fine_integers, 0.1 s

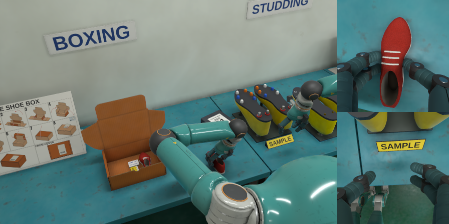R 437 -250 139, 25 0 -97, -1 -100 0, 55, tips 0 -37 145, 12 35 147, -12 36 147. L 483 59 29, 30 18 -94, 7 -98 -17, 32, tips 0 24 146, 12 -26 147, -12 -24 147. Base. Camera -301 485 949, 77 -22 -59, -32 -95 -6
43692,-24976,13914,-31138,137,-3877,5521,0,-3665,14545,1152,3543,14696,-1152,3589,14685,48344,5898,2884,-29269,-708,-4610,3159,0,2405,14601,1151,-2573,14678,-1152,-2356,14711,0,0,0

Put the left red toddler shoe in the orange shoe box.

43688,-24980,13913,-31137,137,-3877,5510,0,-3624,14548,1152,3539,14702,-1152,3594,14681,48351,5891,2881,-29270,-709,-4609,1535,0,1772,14426,1151,-2119,14673,-1152,-1889,14585,0,-10,0
